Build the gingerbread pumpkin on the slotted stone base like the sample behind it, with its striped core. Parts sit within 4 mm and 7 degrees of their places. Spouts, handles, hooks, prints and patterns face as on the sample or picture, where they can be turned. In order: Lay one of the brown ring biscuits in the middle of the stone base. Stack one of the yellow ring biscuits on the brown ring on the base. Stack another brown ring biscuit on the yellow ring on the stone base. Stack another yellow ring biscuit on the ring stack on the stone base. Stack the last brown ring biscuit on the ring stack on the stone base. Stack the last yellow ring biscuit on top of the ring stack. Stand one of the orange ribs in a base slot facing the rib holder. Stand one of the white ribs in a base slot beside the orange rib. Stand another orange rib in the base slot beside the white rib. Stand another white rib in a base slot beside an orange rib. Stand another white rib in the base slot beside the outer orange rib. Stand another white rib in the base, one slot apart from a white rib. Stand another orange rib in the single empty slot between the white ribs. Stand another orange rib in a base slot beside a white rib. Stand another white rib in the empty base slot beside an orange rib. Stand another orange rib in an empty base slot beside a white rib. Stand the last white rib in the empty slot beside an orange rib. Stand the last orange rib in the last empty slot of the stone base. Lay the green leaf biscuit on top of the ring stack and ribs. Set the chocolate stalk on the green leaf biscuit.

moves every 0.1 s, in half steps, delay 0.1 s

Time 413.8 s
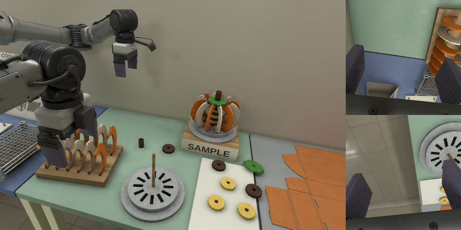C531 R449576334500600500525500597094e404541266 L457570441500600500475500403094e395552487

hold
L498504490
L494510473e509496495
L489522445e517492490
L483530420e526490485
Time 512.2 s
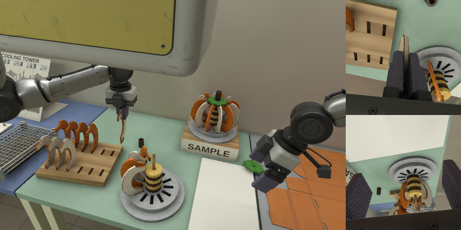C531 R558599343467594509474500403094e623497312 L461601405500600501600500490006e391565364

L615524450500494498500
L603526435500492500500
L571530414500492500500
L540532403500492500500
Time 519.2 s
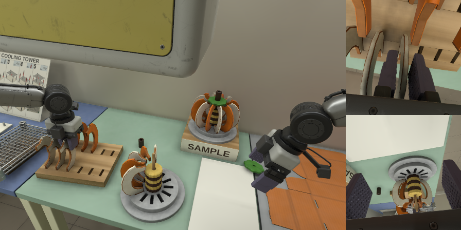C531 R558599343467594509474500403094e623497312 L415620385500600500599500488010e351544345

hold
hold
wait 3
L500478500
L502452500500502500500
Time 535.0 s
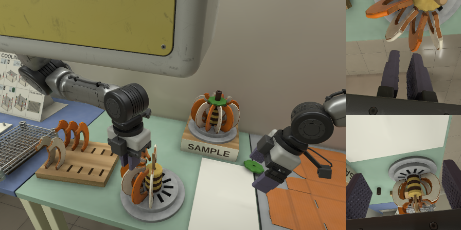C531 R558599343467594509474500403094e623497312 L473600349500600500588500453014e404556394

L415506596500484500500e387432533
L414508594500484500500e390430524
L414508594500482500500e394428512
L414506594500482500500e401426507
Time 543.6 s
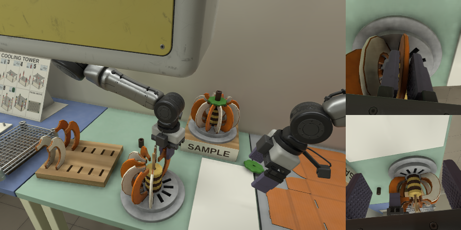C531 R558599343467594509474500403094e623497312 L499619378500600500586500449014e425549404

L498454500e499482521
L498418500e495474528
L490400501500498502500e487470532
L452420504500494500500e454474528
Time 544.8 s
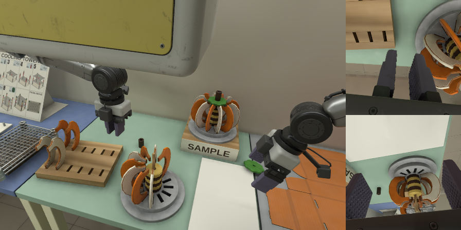C531 R558599343467594509474500403094e623497312 L450601382500600500595500469020e375533407

L369506511500482500500e379436452
L371506510500484502500e388430448
L371508510500484502500e397426444
L375508511500484500500e409424443
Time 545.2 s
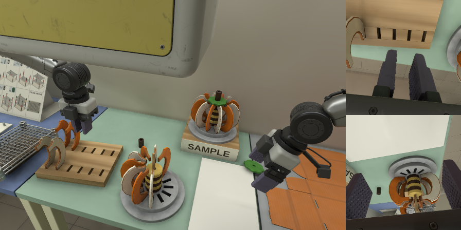C531 R558599343467594509474500403094e623497312 L427602384500600500598500479020e357523399

L385508510500486500500
L419518506500490500500
L457526503
L488522503500498500500
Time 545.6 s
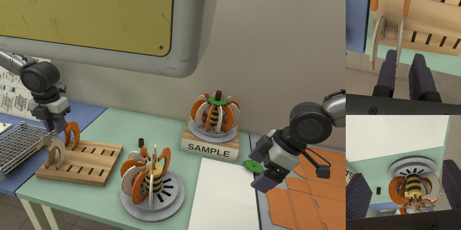C531 R558599343467594509474500403094e623497312 L406605386500600500599500488020e341510388

hold
hold
hold
L500514500
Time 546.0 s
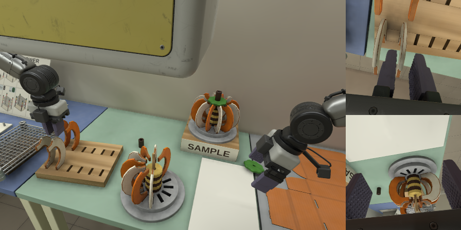C531 R558599343467594509474500403094e623497312 L406607386500600500599500488020e341510388

L500532500
L500548498
L502552500
L500548500
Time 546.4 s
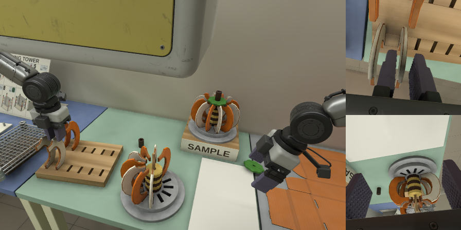C531 R558599343467594509474500403094e623497312 L406614386500600500599500488020e343513389

L500538500
L500522500
hold
hold
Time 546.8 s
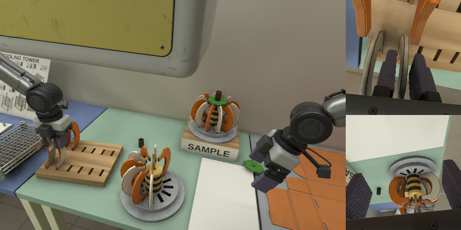C531 R558599343467594509474500403094e623497312 L406620386500600500599500488020e346518389

L498498500500500500480
hold
L500500500
hold
hold
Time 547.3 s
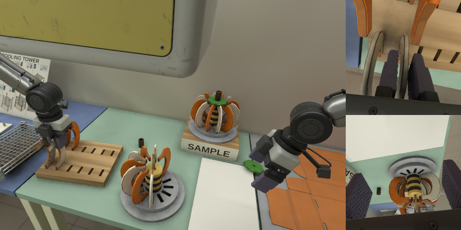C531 R558599343467594509474500403094e623497312 L406620386500600500599500488008e346518389

hold
hold
hold
L500478500
L502452500e486470501
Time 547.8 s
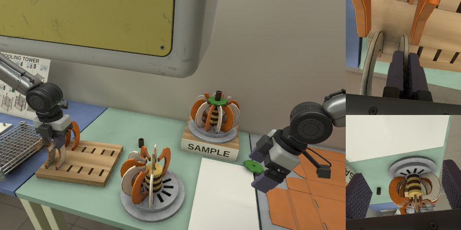C531 R558599343467594509474500403094e623497312 L406620386500600500599500488006e345517389

L512420499500504500500e480458501
L530404497500508500500e484462504
L565414490500518500500e514496521
L601436485500526500500e549534547
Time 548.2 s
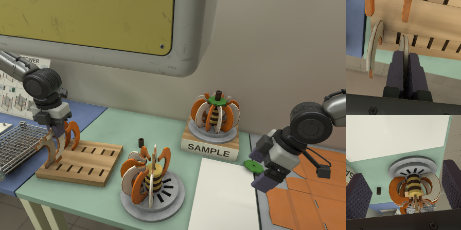C531 R558599343467594509474500403094e623497312 L408606386500600500599500485006e343511389

L625452481500532500500e578560563
L627454480500534500500e596562569
L623454481500534500500e610558569
L624456483500532500500e622554566
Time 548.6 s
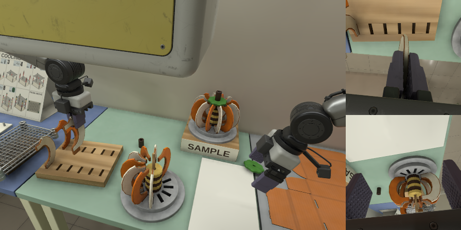C531 R558599343467594509474500403094e623497312 L434593382500600500593500463006e362523404

L623456481500532500500e633548561
L623454481500532500500e642538557
L623454481500534500500e647528550
L624454483498534500500e650516540
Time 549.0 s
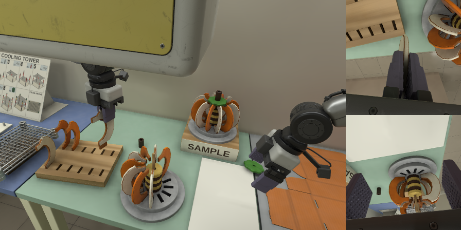C531 R558599343467594509474500403094e623497312 L459584378500600501582501443006e390531416

L625454481498534500500e650506532
L623456481500532498500e648498522
L625466481500532498500e645492511
L623484481500532500500
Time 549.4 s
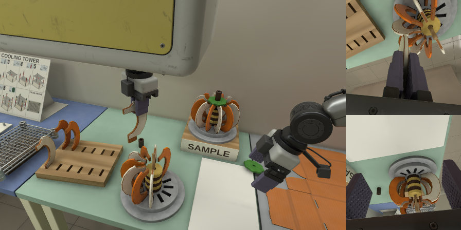C531 R558599343467594509474500403094e623497312 L481576375500600500568500427006e413532420

L610526485500530500500
L587572486500524498500
L551608491500514498500
L522626497
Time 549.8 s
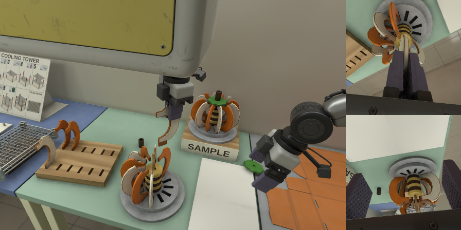C531 R558599343467594509474500403094e623497312 L504580371499600500551500414006e436533417

L502632500e493542465
L496624501
L496598501
L496568501
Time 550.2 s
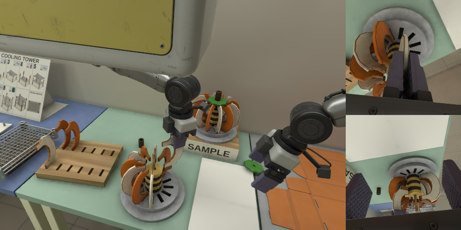C531 R558599343467594509474500403094e623497312 L507605371500600500549500413006e437541410

L498534500
hold
hold
hold
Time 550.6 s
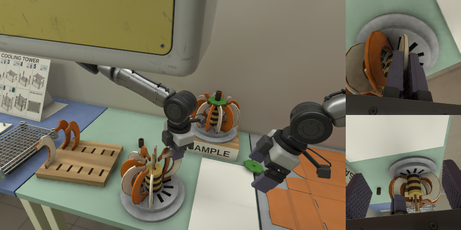C531 R558599343467594509474500403094e623497312 L507614371500600500550500413006e437544407

L498506500
L498514500
L498518500
L500518500
L500520500
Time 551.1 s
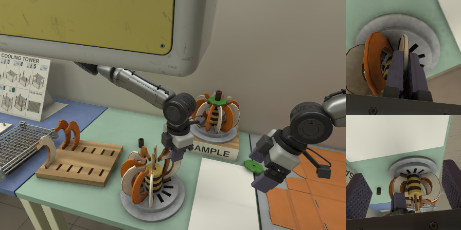C531 R558599343467594509474500403094e623497312 L507616371500600500550500413006e437545406

L498520500
hold
hold
L500500500
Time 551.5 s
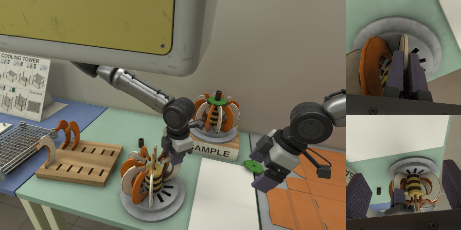C531 R558599343467594509474500403094e623497312 L507619371501600500550500413006e436546404

hold
L500500500500500502510
L498500500500500502508
hold
hold
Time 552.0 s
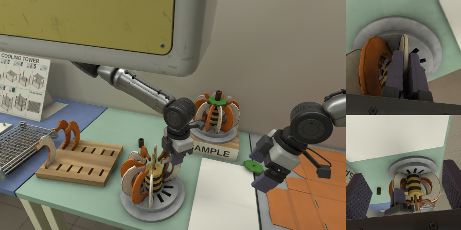C531 R558599343467594509474500403094e623497312 L507619371500600500550500413012e437546404

hold
hold
hold
hold
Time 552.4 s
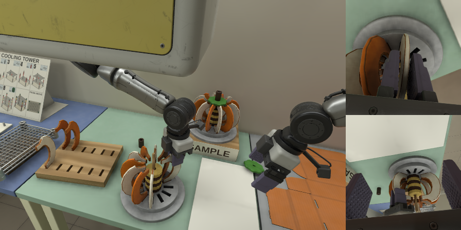C531 R558599343467594509474500403094e623497312 L506619371499600500550500413014e437546404

hold
hold
hold
hold
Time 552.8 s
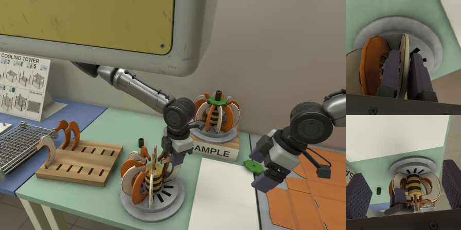C531 R558599343467594509474500403094e623497312 L506619371499600500550500413014e437546404

hold
L500478500
L500450500e502480522
L502414500e501468535
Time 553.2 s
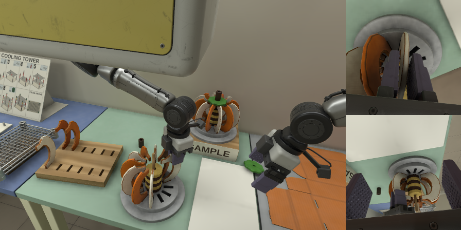C531 R558599343467594509474500403094e623497312 L506616371500600500550500413014e437546405

L495396503e495462538
L468400512500492500500e467464541
L433424527500482500506
L401464541500474500500
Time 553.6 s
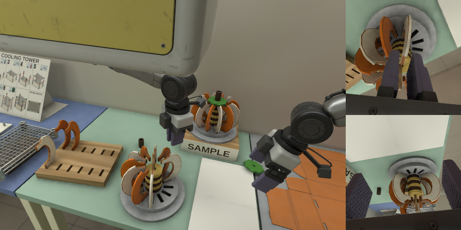C531 R558599343467594509474500403094e623496312 L503597373500600500553500415014e435539412

L384496548500468500500
L374512550500466502500e360486509
L374514550500466502500e360476502
L377514552500466500500e362470492
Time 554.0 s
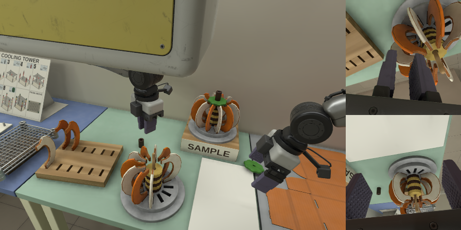C531 R558599343467594509474500403094e623497312 L479595382500600500570500428020e410536417

L377514552498466500500e359466482
L374514550498466500500e365460472
L376514550500466500500e372454466
L376514550500466500500e381448460
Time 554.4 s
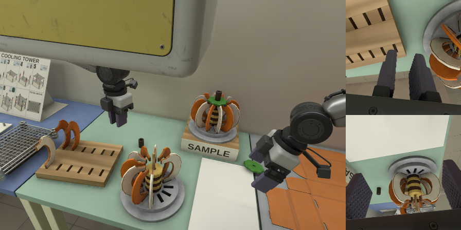C531 R558599343467594509474500403094e623497312 L454598393500600500585500447020e382529414

L379512551500466500500e392446455
L379512551500466502500e401444451
L379514551500466502500e411444450
L382514548500468500500e424446453
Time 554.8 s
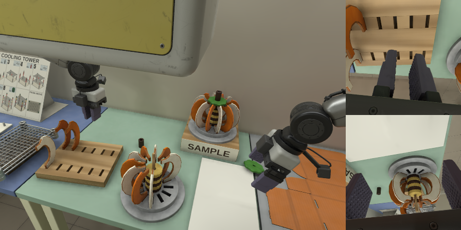C531 R558599343467594509474500403094e623496312 L426601404500600500596500472020e355515402

L390514546502470500500e437452456
L422520532500478500500
L459528517500488500500
L487522505
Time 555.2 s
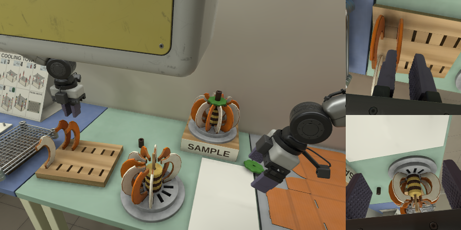C531 R558599343467594509474500403094e623497312 L409605411500600500599500488020e346509396

hold
hold
hold
L502516500
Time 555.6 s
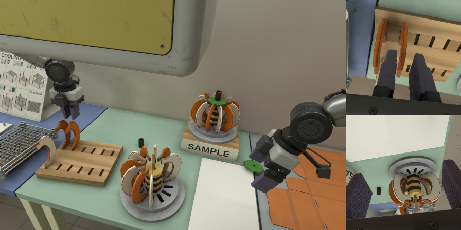C531 R558599343467594509474500403094e623497312 L409606411500600500599500488020e346509396

L502532500
L501548498
L501554498
L500550500
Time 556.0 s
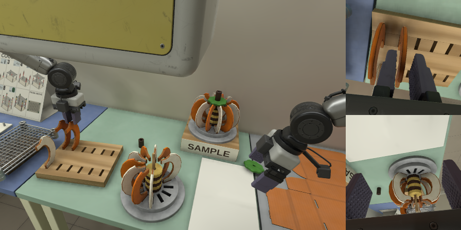C531 R558599343467594509474500403094e623497312 L409613411500600500599500488020e348513396

L500538500500502500500
L500520500
L500508500
hold
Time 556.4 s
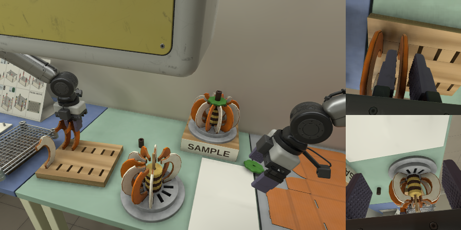C531 R558599343467594509474500403094e623497312 L409620411500600500599500487020e351518397

L500500500500500500480
hold
hold
hold
hold
